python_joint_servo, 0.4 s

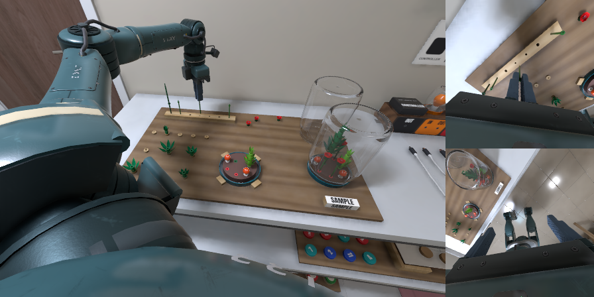R joints 154 13 -126 72 -28 101 -136, 408 -85 1273, 0 0 -100, 0 -100 0, 110. L joints 107 70 -114 61 -81 85 -24, 462 587 940, 1 0 -100, -24 -97 0, 6. Torso joints 363. Base. Head 47 44. Camera 86 60 1295, 49 52 -70, 73 -69 0
right.servo_j([2.695, 0.223, -2.193, 1.260, -0.495, 1.756, -2.368])
right.gripper.move(0.110)
left.servo_j([1.874, 1.224, -1.998, 1.070, -1.408, 1.491, -0.422])
left.gripper.move(0.006)
torso.move(0.363)
base.move(0.000, 0.000, 0.000)
head.move(0.816, 0.770)

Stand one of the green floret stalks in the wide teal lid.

left.servo_j([1.976, 1.349, -1.947, 1.502, -1.484, 1.597, -0.184])
left.gripper.move(0.007)
